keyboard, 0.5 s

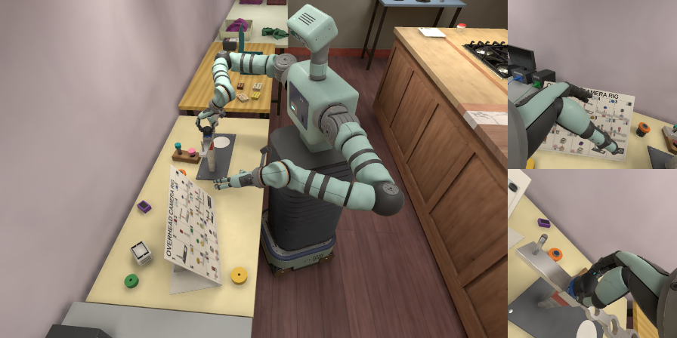R -221 736 1007, 1 100 0, -99 1 10, 36, tips 14 15 104, 18 63 105, 3 63 105. L -89 661 632, -46 57 68, 83 2 55, 81, tips 13 10 103, 18 -89 104, 3 -89 105. Base. Camera 1762, -1 70 71, 100 1 0

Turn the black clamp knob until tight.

R> r1 w1 e6 z10 thumb 1 -6 0 index 1 6 0 middle 0 5 0 L> w1
